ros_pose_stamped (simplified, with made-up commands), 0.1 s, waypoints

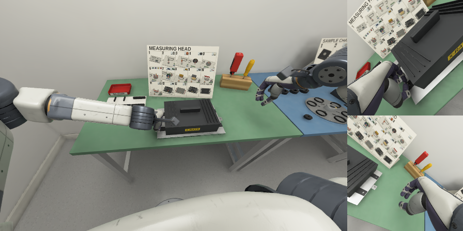R 394 -456 188, 0 1 -100, 98 -20 0, 14, tips 15 33 125, 24 61 125, 7 62 125, -10 40 66, -21 39 59. L 468 -24 33, 0 0 -100, -94 34 0, 0, tips 17 -35 107, 19 -54 109, 6 -44 70, -10 -41 63, -21 -40 57. Base. Head -13 49. Camera 126 -18 507, 64 -15 -76, -23 -97 0
right_pose: {position: {x: 0.3942, y: -0.4556, z: 0.1876}, orientation: {x: -0.776, y: -0.631, z: -0.003, w: 0.001}}
right_gripper: {position: 0.0137}
right_thumb: {thumb_x: 0.0153, thumb_y: 0.0326, thumb_z: 0.1249}
right_index: {index_x: 0.0235, index_y: 0.0610, index_z: 0.1253}
right_middle: {middle_x: 0.0065, middle_y: 0.0615, middle_z: 0.1254}
right_ring: {ring_x: -0.0097, ring_y: 0.0402, ring_z: 0.0664}
right_little: {little_x: -0.0214, little_y: 0.0389, little_z: 0.0594}
left_pose: {position: {x: 0.4683, y: -0.0244, z: 0.0329}, orientation: {x: -0.573, y: 0.820, z: -0.003, w: 0.000}}
left_gripper: {position: 0.0000}
left_thumb: {thumb_x: 0.0171, thumb_y: -0.0355, thumb_z: 0.1068}
left_index: {index_x: 0.0194, index_y: -0.0540, index_z: 0.1086}
left_middle: {middle_x: 0.0064, middle_y: -0.0437, middle_z: 0.0704}
left_ring: {ring_x: -0.0097, ring_y: -0.0409, ring_z: 0.0627}
left_little: {little_x: -0.0213, little_y: -0.0400, little_z: 0.0569}
base: {forward: 0.0000, left: 0.0000, turn_left: 0.000}
head: {pan: -0.228, tilt: 0.856}

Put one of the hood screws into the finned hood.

right_pose: {position: {x: 0.3942, y: -0.4557, z: 0.1875}, orientation: {x: -0.776, y: -0.631, z: -0.003, w: 0.001}}
right_gripper: {position: 0.0144}
right_thumb: {thumb_x: 0.0154, thumb_y: 0.0326, thumb_z: 0.1249}
right_index: {index_x: 0.0241, index_y: 0.0615, index_z: 0.1257}
right_middle: {middle_x: 0.0065, middle_y: 0.0620, middle_z: 0.1251}
right_ring: {ring_x: -0.0098, ring_y: 0.0402, ring_z: 0.0666}
right_little: {little_x: -0.0213, little_y: 0.0388, little_z: 0.0594}
left_pose: {position: {x: 0.4693, y: -0.0246, z: 0.0308}, orientation: {x: -0.573, y: 0.819, z: -0.005, w: 0.000}}
left_thumb: {thumb_x: 0.0172, thumb_y: -0.0377, thumb_z: 0.1058}
left_index: {index_x: 0.0197, index_y: -0.0514, index_z: 0.1073}
left_middle: {middle_x: 0.0063, middle_y: -0.0436, middle_z: 0.0709}
left_ring: {ring_x: -0.0098, ring_y: -0.0400, ring_z: 0.0639}
left_little: {little_x: -0.0210, little_y: -0.0401, little_z: 0.0569}
base: {forward: 0.0000, left: -0.0002, turn_left: 0.000}
head: {pan: -0.219, tilt: 0.856}
